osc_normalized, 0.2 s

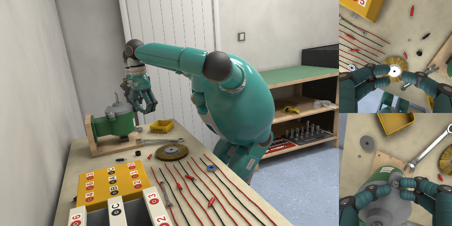R 493 7 989, 10 -1 -100, -44 90 -5, 13, tips 0 -15 130, 12 15 130, -12 14 130. L 489 277 1018, 0 0 -100, 42 -91 0, 17, tips 0 18 130, 12 -17 131, -12 -16 131. Base. Camera 631 1170 1282, -25 -92 -29, -95 29 -12

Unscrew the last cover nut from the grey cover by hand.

[-0.001, -0.018, -0.001, 0.064, -0.002, -0.679, 0.79, 0.000, 0.000, 0.000, 0.000, 0.000, 0.000, 0.000, 0.000, 0.000, 0.000, 0.000, 0.000, 0.000, 0.000, 0.000, 0.73, 0.000, 0.000, 0.000, 0.000, 0.000, 0.000, 0.000, 0.000, 0.000, 0.000, 0.000, 0.000]
